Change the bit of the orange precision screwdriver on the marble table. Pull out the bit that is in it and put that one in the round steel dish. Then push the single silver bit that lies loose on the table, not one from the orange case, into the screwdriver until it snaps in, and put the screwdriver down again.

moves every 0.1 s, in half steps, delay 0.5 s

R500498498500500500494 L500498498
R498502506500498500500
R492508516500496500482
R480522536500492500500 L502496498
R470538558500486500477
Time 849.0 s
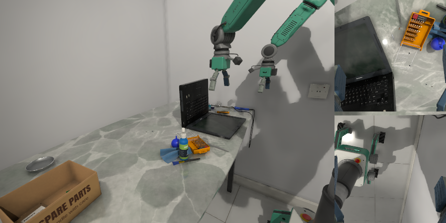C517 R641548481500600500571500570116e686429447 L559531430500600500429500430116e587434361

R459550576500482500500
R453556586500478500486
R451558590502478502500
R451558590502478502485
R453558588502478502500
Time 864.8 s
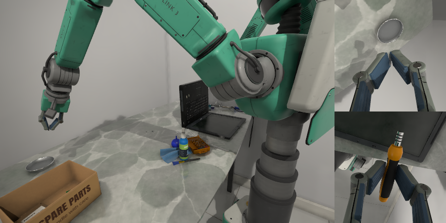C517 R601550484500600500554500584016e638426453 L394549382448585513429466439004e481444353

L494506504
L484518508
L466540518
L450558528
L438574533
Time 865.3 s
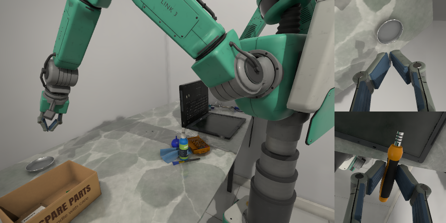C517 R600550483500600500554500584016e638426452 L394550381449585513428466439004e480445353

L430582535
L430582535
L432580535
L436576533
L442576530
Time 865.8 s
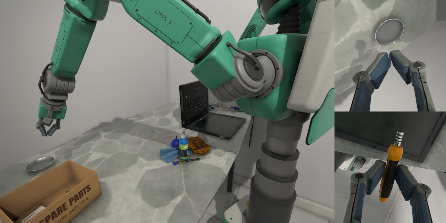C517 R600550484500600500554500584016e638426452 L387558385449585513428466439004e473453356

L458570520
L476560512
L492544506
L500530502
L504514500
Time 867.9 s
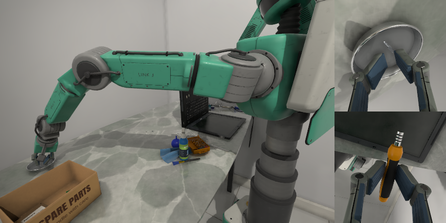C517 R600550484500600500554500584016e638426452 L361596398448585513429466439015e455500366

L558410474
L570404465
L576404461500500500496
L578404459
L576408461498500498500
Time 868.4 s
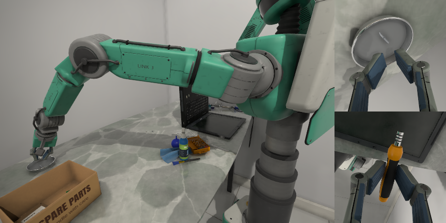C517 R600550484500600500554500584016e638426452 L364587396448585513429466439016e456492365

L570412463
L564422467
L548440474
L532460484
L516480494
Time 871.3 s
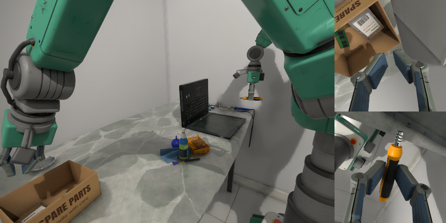C517 R610550452500600500540500592016e651426430 L423548317447585504439466428012e511444307

hold
hold
hold
hold
L502496502
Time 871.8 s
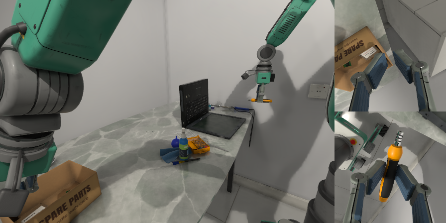C517 R614550444500600500535500594016e657426421 L434548299447585502443466425012e525444290

hold
hold
L504496502
L512496510500500498500
L524496524500500496500
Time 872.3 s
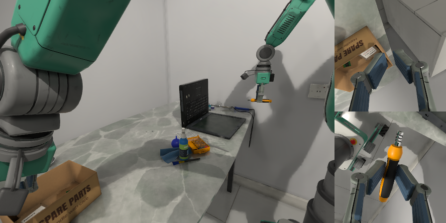C517 R613550444500600500535500594016e657426421 L434548299447585502443466425012e525444290

L544494548500500494500
L561496573500498490500
L577496593500498488500
L585496603500498484500
L587496603500500484500
L587498601500500484500
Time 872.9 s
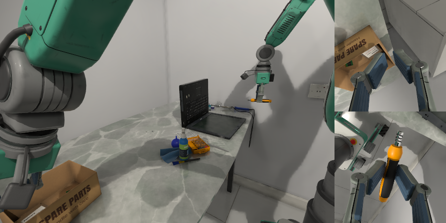C517 R613550444500600500535500594016e657426421 L436548302448586502443467425012e526443292

L585498601500500484500
L585496601500498484500
L585496601500498484500
L585496603502500484500
L587498605502500484500
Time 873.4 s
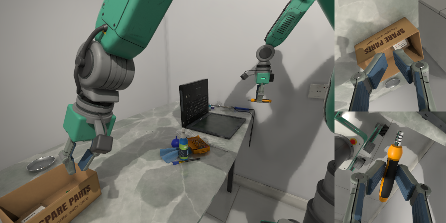C517 R614550444500600500535500594016e657426421 L454548324458591501440473424012e533436309

L587496605502498484500e520502540
L587496605500498484500
L585496605500500484500
L585496603502500484500
L583494603502498484500
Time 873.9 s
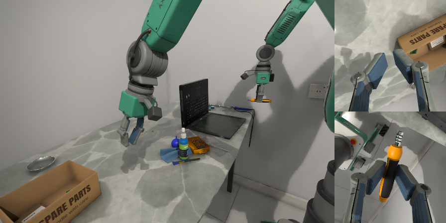C517 R614550444500600500535500594016e657426421 L475548350470595500438481424012e543433325

L585496603502498484500
L583496603502500484500
L583498603502500484500
L581502599502500486500
L577518595502498488500
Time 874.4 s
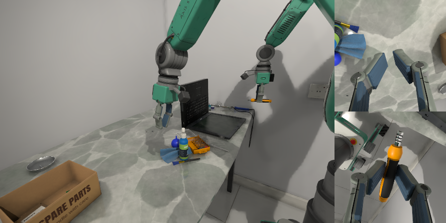C517 R614550444500600500535500594016e657426421 L497549377483598500437489423012e550434337

L573534587500498490500
L565552579
L557564570
L553570564e505558562
L551570562e490562554
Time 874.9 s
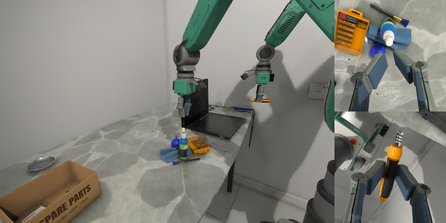C517 R614550444500600500535500594016e657426421 L518549403495600500437497423012e555438349

L551570562e480568550
L551572562e476574546
L547574558e474580542
L542572550e474582538
L530564534e478572528
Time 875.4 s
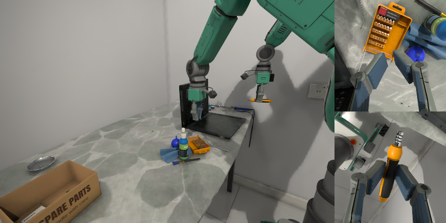C517 R614550444500600500535500594016e657426421 L534563423500600499437499422012e558450367

L518552520e480560520
L506538506e482542510
L500522500e484526504
hold
L500500498502500500500
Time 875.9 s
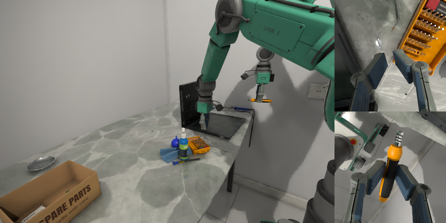C517 R614550444500600500535500594016e657426421 L546583438500600499437499422012e553469378

hold
hold
hold
hold
L498496496
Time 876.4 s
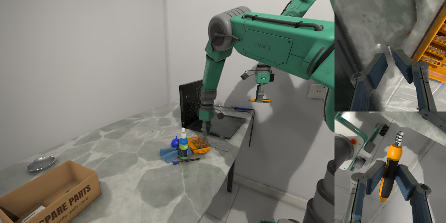C517 R614550444500600500535500594016e657426421 L549592441500600499437499422012e550478381

L496498494
hold
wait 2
L502502498
L502510500500498500500
L504520500500496500500
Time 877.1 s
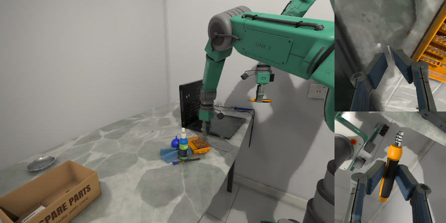C517 R614550444500600500535500594016e657426421 L548592441500600500437500422012e550478381

L504524500500496500500e492528506
L504520500e486528504
L500514500502498500500e484522500
L500508498
L500504496
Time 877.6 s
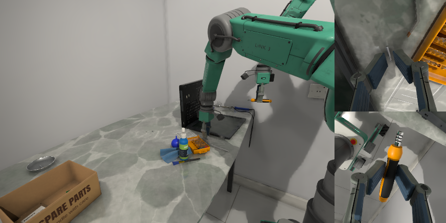C517 R614550444500600500535500594016e657426421 L548594441500600500438500421012e550479381

hold
L502504496500500500497
hold
L502504496500500500497
L500504496500500500497
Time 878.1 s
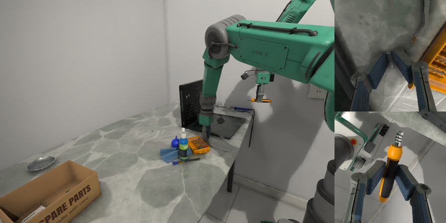C517 R614550444500600500535500594016e657426421 L549598442500600500440500420012e548483382

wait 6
L502504498500522500500
L502504498500546500500
L500504496500576500500
L500504496500596500500
L500504496500608500500
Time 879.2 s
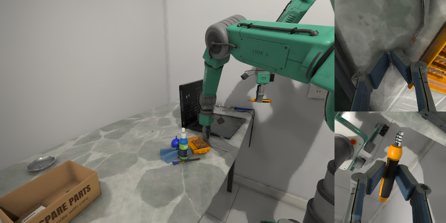C517 R614550444500600500535500594016e657426421 L549598441500600500440500420008e548483382

L500504496500612500500e462530486
L498504494500612500500
L498504494500612500500
L500504496500612500500
L500504496500610500500e472530488
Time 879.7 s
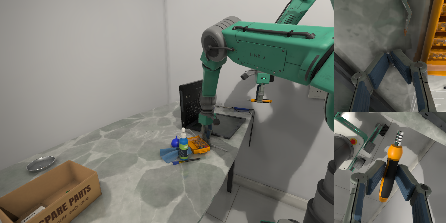C517 R614550444500600500535500594016e657426421 L549598442500600500410500456008e544485380

L500504496502612500500
L498504496502610500500
L500504496500612500500e478528488
L500502498500612500500
L498504498500610500500
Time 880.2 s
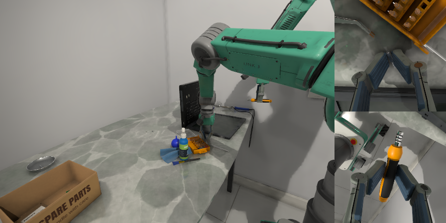C517 R614550444500600500535500594016e657426421 L549599442500600500413500550008e536490377

L498504498502610500500e484526492
L498502498500610500500
L500502498500608500500e486526492
L500502496500588500500
L502502496500566500500
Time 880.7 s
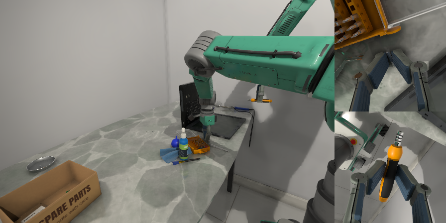C517 R614550444500600500535500594016e657426421 L549599441500600500493500600008e531496374

L502502496500536500500
L500502496500514500500
hold
L500502498
hold
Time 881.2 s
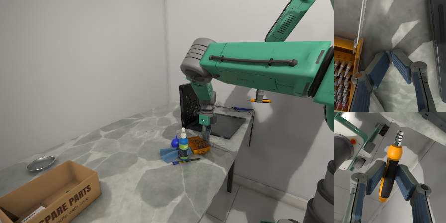C517 R614550444500600500535500594016e657426421 L549599442500600500574500567008e527500372

hold
L500498498
L500492498500500500504
L500482496504498502500
L502470498510498506500e492476488
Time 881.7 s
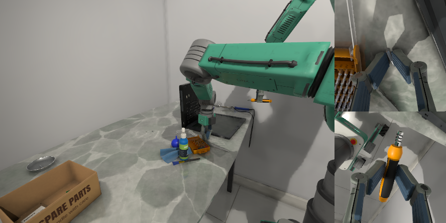C517 R614550444500600500535500594016e657426421 L549599442500600500585500553008e527500372

L502468498520496516500e500458492
L502476500532494526500e514438496
L504484498542492532500e534428508
L504488496546492534500e542440514
L504490496546492534500e540468520
L504492496548492534500e528496520
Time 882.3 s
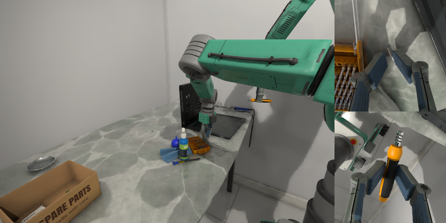C517 R614550444500600500535500594016e657426421 L549595441497600504584500554012e526497371

L502490498550492536500e520520522
L502490498550492536500e520542528
L504490500548492534500
L504494500542492530500
L504500498530494522500
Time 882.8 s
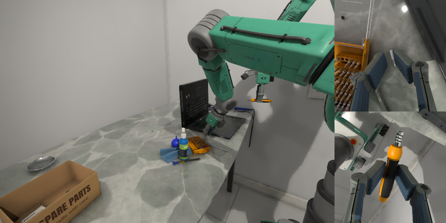C517 R614550444500600500535500594016e657426421 L549592441468587538580503560012e534483373

L502504498518496512500
L500504498508498506500
hold
hold
hold
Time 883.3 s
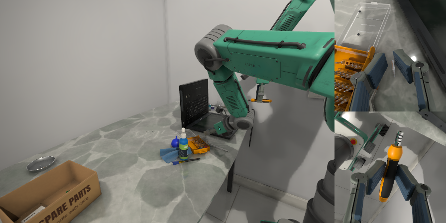C517 R614550444500600500535500594016e657426421 L550591441444554563575501566012e540491379

L496504500
L494512502500502500500
L492520502
L494520500e490520498
L496518498
L498510498
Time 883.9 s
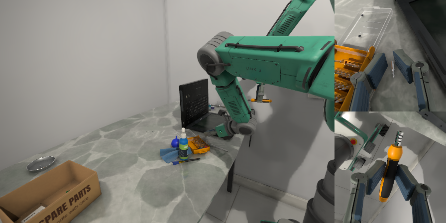C517 R614550444500600500535500594016e657426421 L550592441442548565575500567012e542495382

L500506498
L502504498
hold
hold
L500504498498500498494
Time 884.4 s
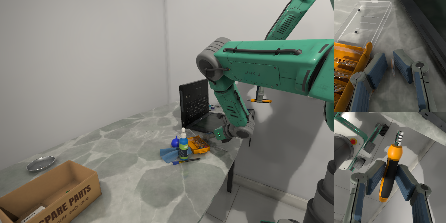C517 R614550444500600500535500594016e657426421 L549597442442548566575500566012e541499382

L500504498498500498494
L502504498498500498494
hold
hold
L500504498
hold
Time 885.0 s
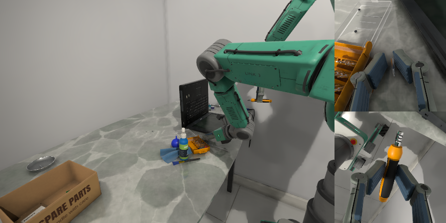C517 R614550444500600500535500594016e657426421 L548597442442548566575500566012e542500382

hold
hold
hold
hold
hold
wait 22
